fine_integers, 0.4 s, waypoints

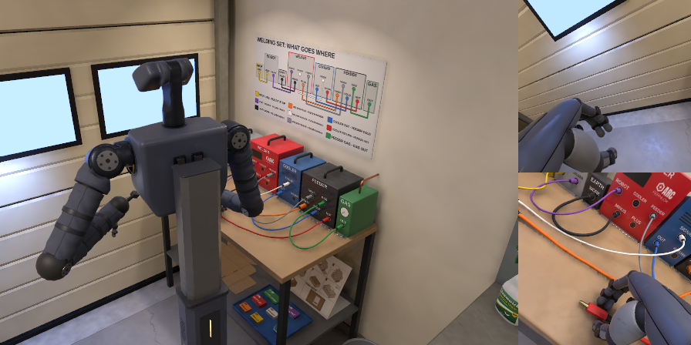R 434 -340 835, 13 1 -99, 24 -97 2, 23, tips 14 28 124, 24 66 126, 6 66 124, -10 40 66, -21 39 59. L 290 201 987, 16 -11 -98, -87 -49 -9, 23, tips 15 -28 124, 23 -66 125, 6 -66 125, -10 -40 66, -21 -39 59. Base. Camera -1168 475 1938, 75 -50 -44, -54 -84 3
43413,-34001,83469,31056,3860,2058,2320,1436,2769,12392,2370,6603,12563,589,6574,12444,-951,4004,6641,-2115,3919,5933,28973,20088,98657,26869,-15772,3034,2324,1483,-2788,12405,2343,-6623,12511,605,-6601,12479,-1017,-4037,6576,-2118,-3906,5947,0,0,0

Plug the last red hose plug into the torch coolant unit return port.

43309,-34025,83086,31092,3867,2022,1307,1539,3285,12420,2374,5888,12572,616,6137,12561,-951,4005,6654,-2083,3902,5917,29022,20004,98672,26871,-15776,3019,2376,1497,-2795,12406,2341,-6629,12510,603,-6608,12476,-1024,-4026,6562,-2152,-3919,5885,13,-1,6
